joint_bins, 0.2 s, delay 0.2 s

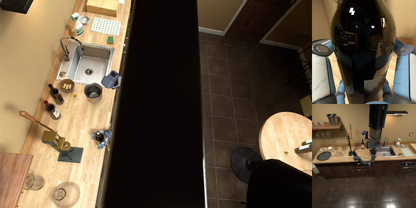R joints -46 -6 108 42 -9 127, 457 166 125, 100 9 0, 6 -70 -71, 127, tips 0 -72 146, 70 0 146, 0 71 147, -71 0 146. Torso joints 432. Base. Camera 494 634 1793, -36 -29 -89, -84 51 18

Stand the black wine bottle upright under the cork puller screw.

128 128 128 128 128 128 190 128 131 128 124 128 128 128 124 128 132 128 128 128 128 128 128
